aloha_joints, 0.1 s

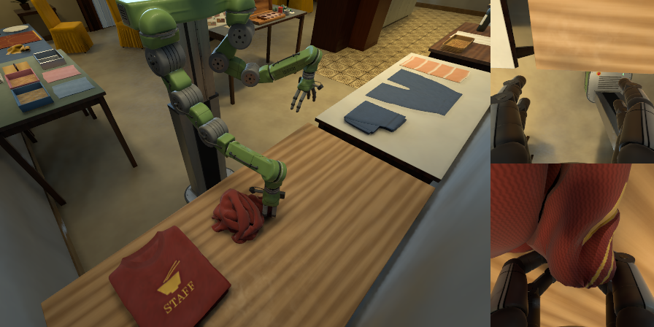R joints -6 28 14 50 144 112 24, 607 -144 817, 0 0 -100, -58 82 0, 14, tips 18 -19 143, 18 12 141, -18 11 140, -18 -11 141. L joints 38 -42 95 63 70 -159 122, 346 402 999, 0 0 -100, 0 -100 0, 126, tips 18 74 147, 18 -74 147, -18 -74 147, -18 74 147. Torso joints 756. Base. Camera 958 -608 1694, -52 48 -71, 69 72 -2
[0.658, -0.730, 1.665, 1.104, 1.218, -2.777, 2.131, 1.00, 0.018, 0.074, 0.147, 0.018, -0.074, 0.147, -0.018, -0.074, 0.147, -0.018, 0.074, 0.147, -0.100, 0.496, 0.246, 0.866, 2.505, 1.954, 0.416, 0.11, 0.018, -0.019, 0.143, 0.018, 0.012, 0.141, -0.018, 0.011, 0.140, -0.018, -0.011, 0.141, 0.756, 0.000, 0.000, 0.000]

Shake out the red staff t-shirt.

[0.658, -0.731, 1.665, 1.104, 1.218, -2.777, 2.131, 1.00, 0.018, 0.074, 0.147, 0.018, -0.074, 0.147, -0.018, -0.074, 0.147, -0.018, 0.074, 0.147, -0.100, 0.495, 0.246, 0.867, 2.505, 1.954, 0.416, 0.03, 0.018, -0.015, 0.143, 0.018, 0.008, 0.141, -0.018, 0.009, 0.141, -0.018, -0.009, 0.141, 0.756, 0.000, 0.000, 0.000]
